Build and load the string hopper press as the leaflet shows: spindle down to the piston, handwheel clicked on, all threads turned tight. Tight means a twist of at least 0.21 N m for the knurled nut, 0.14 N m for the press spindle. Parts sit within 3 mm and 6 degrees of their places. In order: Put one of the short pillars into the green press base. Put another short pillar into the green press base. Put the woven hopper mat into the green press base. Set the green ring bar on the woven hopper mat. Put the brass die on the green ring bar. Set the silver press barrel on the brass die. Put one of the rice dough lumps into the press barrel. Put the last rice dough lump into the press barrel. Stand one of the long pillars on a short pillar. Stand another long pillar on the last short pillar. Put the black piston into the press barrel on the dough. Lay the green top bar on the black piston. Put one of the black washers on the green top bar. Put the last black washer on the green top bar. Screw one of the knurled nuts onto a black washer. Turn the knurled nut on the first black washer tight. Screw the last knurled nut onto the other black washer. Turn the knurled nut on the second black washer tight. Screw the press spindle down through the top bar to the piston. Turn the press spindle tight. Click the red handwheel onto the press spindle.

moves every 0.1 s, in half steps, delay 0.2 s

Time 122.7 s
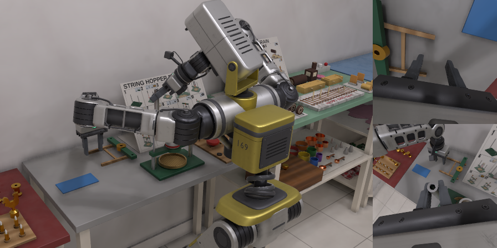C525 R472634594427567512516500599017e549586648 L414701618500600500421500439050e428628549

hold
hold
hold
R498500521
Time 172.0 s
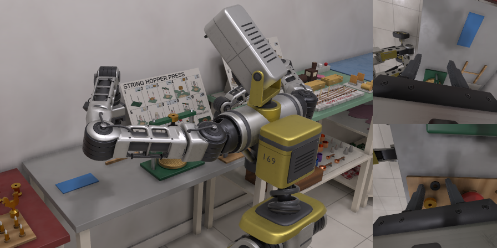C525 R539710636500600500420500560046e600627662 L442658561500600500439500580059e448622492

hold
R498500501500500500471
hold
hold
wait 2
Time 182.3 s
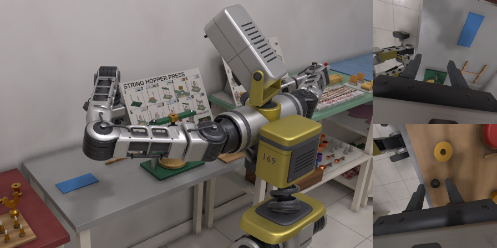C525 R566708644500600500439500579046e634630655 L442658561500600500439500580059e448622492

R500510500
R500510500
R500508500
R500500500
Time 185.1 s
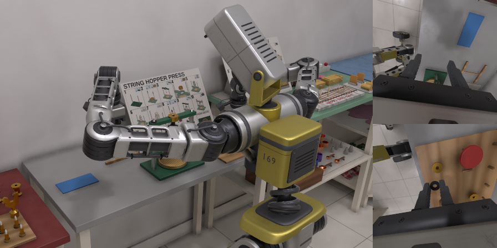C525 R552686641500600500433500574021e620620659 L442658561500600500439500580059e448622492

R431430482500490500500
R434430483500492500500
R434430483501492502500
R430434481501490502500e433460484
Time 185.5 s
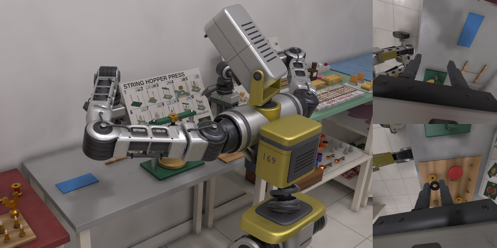C525 R539673637501600500428501570021e609613659 L442658561500600500439500580059e448622492

R426438481500490500500e428462480
R423446481500490500500e427470479
R426454481498490501500e430476476
R440468484500492500500
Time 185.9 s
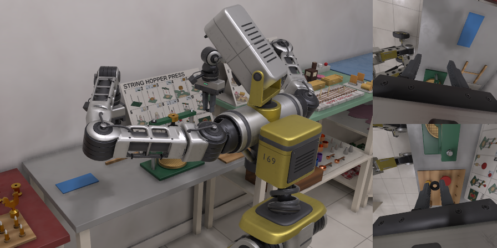C525 R523658633501600500424500564021e594605656 L442658561500600500439500580059e448622492

R454480487
R474490493501498502500
hold
hold
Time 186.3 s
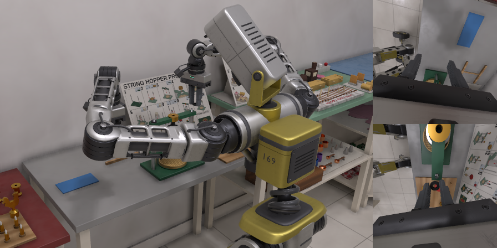C525 R511652630501600500420500561021e579601651 L442658561500600500439500580059e448622492

hold
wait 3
R501502502
hold
hold
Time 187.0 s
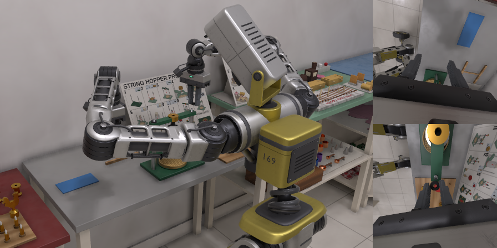C525 R511652630500600500420500560021e580601651 L442658561500600500439500580059e448622492

hold
R492502495
R486506490
R487510492
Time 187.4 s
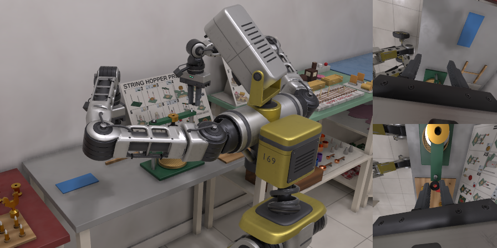C525 R511652630500600500420500560021e580601651 L442658561500600500439500580059e448622492

R492514495
hold
hold
R500500500
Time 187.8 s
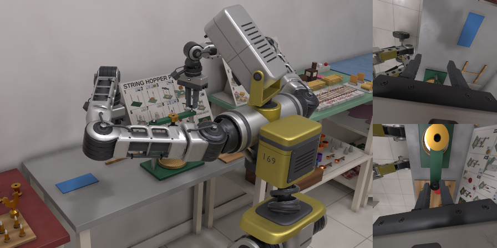C525 R509655628500600500420500560021e577602651 L442658561500600500439500580059e448622492

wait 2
R501504502
R501508502
R500510500
R500510500
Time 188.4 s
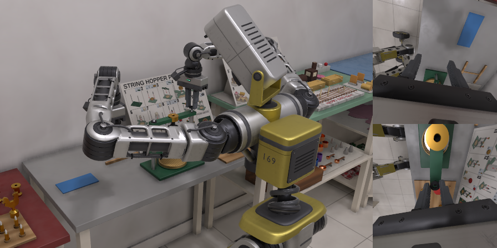C525 R509656629500600500420500560021e577603651 L442658561500600500439500580059e448622492

R500512500
R500512500
R500510500
R500510500
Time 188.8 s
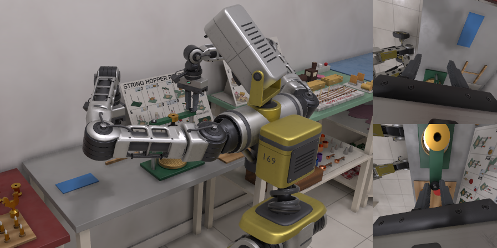C525 R509658629500600500420500560021e577603651 L442658561500600500439500580059e448622492

hold
hold
R500502500500500500521
hold
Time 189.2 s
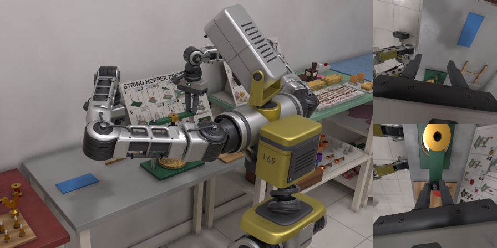C525 R509659629500600500420500560021e577604652 L442658561500600500439500580059e448622492

hold
hold
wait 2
R502480503500498500512
R510464512500492500500
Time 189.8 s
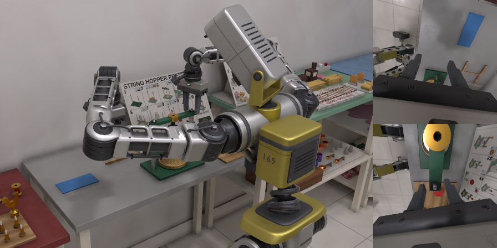C525 R509659629500600500420500560042e577604652 L442658561500600500439500580059e448622492

R528486536500474500500
R548522559500458500500
R559542569499450498500
R560548563499446498500
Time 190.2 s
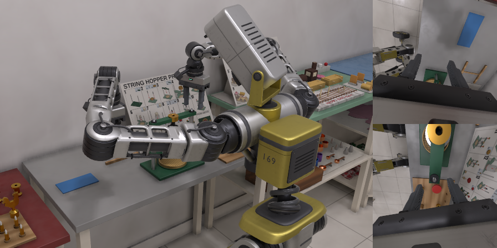C525 R513656634500600500413500549054e584606655 L442658561500600500439500580059e448622492

R559556547500446500500e565532520
R560562530500448500500e565532515
R559570510500448500500
R557578496500446500500
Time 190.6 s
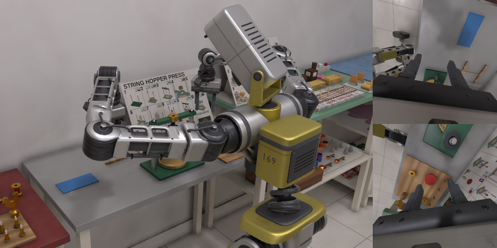C525 R524666645500600500401500517054e595612659 L442658561500600500439500580059e448622492

R556582487500446500500
R557584482500448500500
R557584482500448500500
R553580482500450500500
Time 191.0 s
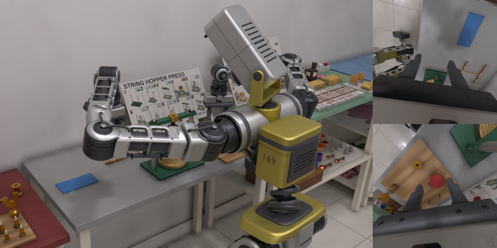C525 R539685645500600500404500472054e610623661 L442658561500600500439500580059e448622492

R542564484500460500500e531520497
R531544489500472500500
R517522496500486500500
R506508498
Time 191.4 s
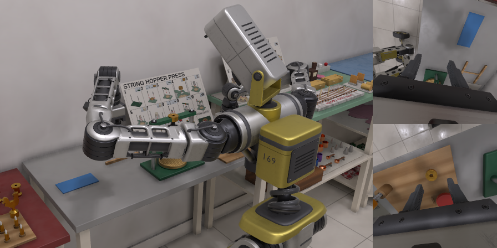C525 R549700641500600500419500442054e617629660 L442658561500600500439500580059e448622492

hold
hold
R499516498
R497532495501500497500
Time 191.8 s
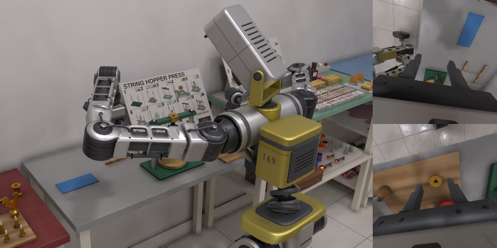C525 R550702641500600500421500439054e618629660 L442658561500600500439500580059e448622492

R498532497
R499524498500500500500
R500512500
R502504499
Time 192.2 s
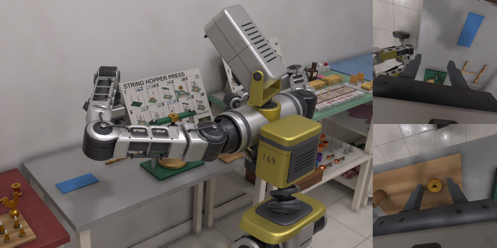C525 R550708640501600500421501439054e616631661 L442658561500600500439500580059e448622492

hold
hold
R500500500500500500460
R500500500500500500460
R500500500500500500460
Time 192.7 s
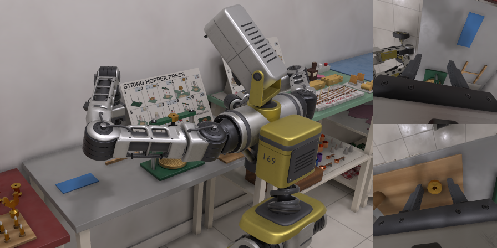C525 R550709640500600500421500439043e616632661 L442658561500600500439500580059e448622492

R500500500500500500490
R500500500500500500490
R500500500500500500490
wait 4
R498476501
R496450498500498500500
R484436486500494500500
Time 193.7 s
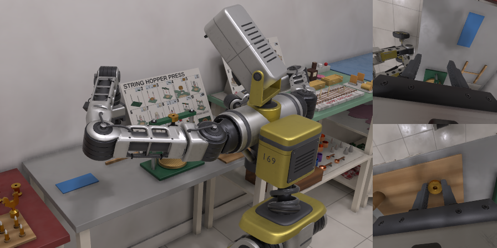C525 R550709640500600500421500439028e616632661 L442658561500600500439500580059e448622492

R470432472500488500500
R458426461500482500500
R455422456500480500500e441456500
R453422454500480500500
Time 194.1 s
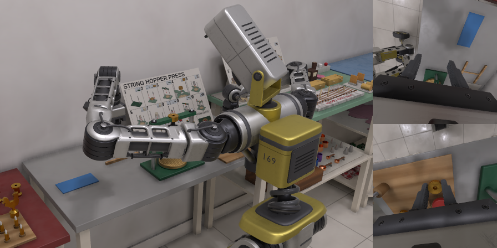C525 R547696637500600500424500435028e613627661 L442658561500600500439500580059e448622492

R451422453500480500500
R451424453500480500500
R451424453500480500500
R451424453498480501500
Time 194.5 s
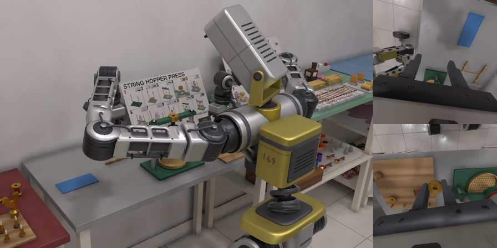C525 R535677626500600501436501423028e597616660 L442658561500600500439500580059e448622492

R447426455498480501500e439456475
R443434460500480500500e435458470
R438442464500480500500e433468467
R431452466500478500500e432478465
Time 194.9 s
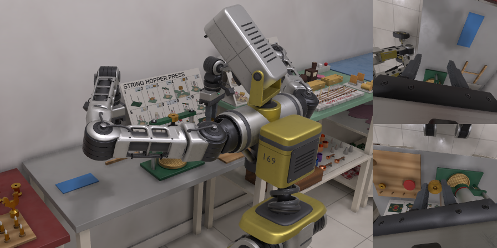C525 R526663617500600500447500415028e586609656 L442658561500600500439500580059e448622492

R425462472500478500500e430484462
R418474477500480500500
R411482481500480500500
R405492485501480502500
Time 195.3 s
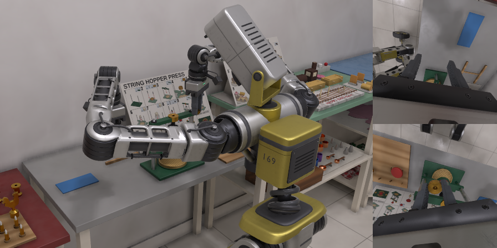C525 R511652610501600500461500408028e571603649 L442658561500600500439500580059e448622492

R401498490499480503500
R402502492499480503500
R405504493501482502500
R422504493501486502500
